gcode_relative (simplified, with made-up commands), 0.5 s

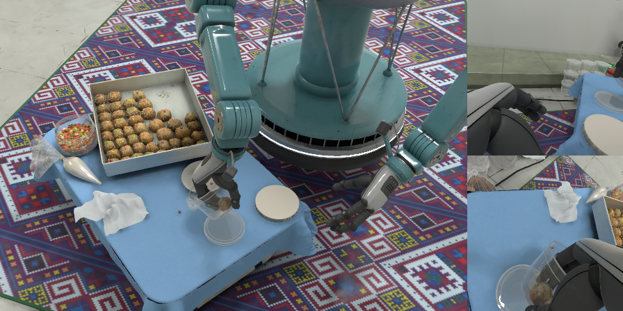R 517 -135 80, 6 41 -91, -10 -91 -41, 31, tips 15 24 124, 21 69 125, 4 70 125. L 420 87 38, 3 -75 -66, -100 -4 0, 92, tips 15 7 124, 21 -100 125, 4 -100 125. Camera 1102 39 851, -67 -18 -72, -28 96 2

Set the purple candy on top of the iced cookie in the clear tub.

T1 G91 G1 X-24.1 Y20.5 Z-5.1 A-7.7 B0.7 C19.0 S15.9
T2 G91 G1 X0.0 Y0.0 Z0.0 A0.0 B0.0 C0.0 S91.7
